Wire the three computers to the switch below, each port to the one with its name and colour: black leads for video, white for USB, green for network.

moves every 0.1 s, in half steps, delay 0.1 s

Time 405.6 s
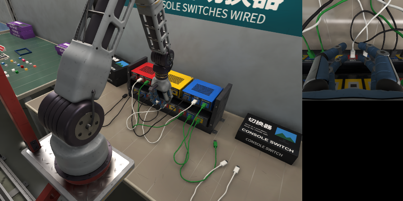C536 R512638443502600505418498558027t519479647i518521647m482521647r482479647e481495399

R520426448497504501500
R542452432497506501500
R559482424499506502500
R567502420499506502500
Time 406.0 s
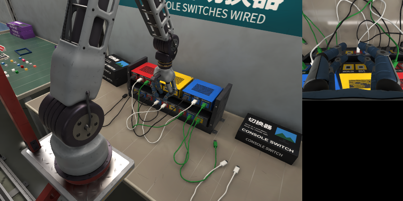C536 R516621432502600504420499560027t519479647i518521647m482521647r482479647e476486384

R572512420497508501500
R570512422498508499500
R570514422498506499500
R572514420497506501500
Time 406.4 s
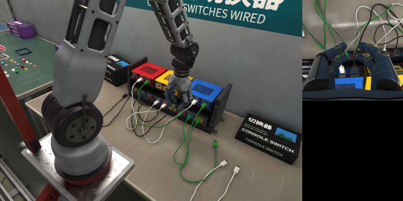C536 R531623415501600504423498564027t519479647i518521647m482521647r482479647e483486377

R570512422496508499500
R569512421497508498500
R569512421498506499500
R570512422497506501500
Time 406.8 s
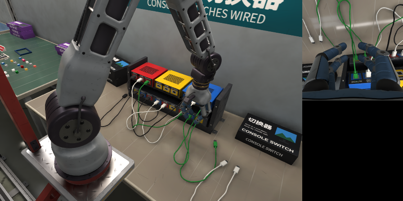C536 R546625397501600502427499568027t519479647i518521647m482521647r482479647e492489371

R570512422497508501500
R569514421497508501500
R567512424498506499500
R561510432498506499500
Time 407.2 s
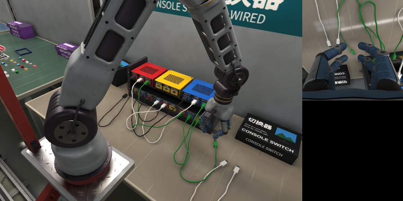C536 R561628380500600501430499572027t519479647i518521647m482521647r482479647e503493364

R547508447
R530506465498502499500
R514502483498502499500
hold
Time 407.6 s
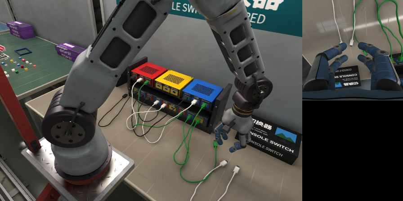C536 R571630368500600501432499574027t519479647i518521647m482521647r482479647e509497359

hold
R500500500
hold
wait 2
R499520502500502500500
